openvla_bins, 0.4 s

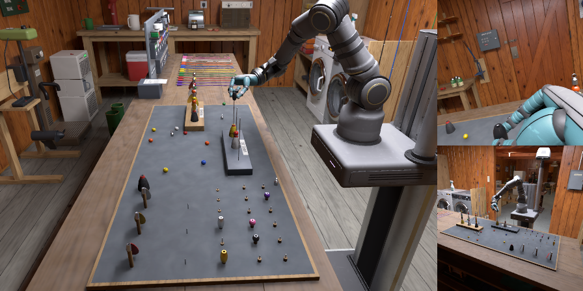R 55 -173 1077, -31 81 -50, -95 -24 19, 4, tips 13 27 104, 13 50 106, 6 37 58. Base. Camera 535, 0 -89 -46

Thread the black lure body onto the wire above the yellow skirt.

127 157 143 128 128 128 0 128 128 128 128 128 128 128 128 128 128 128 128
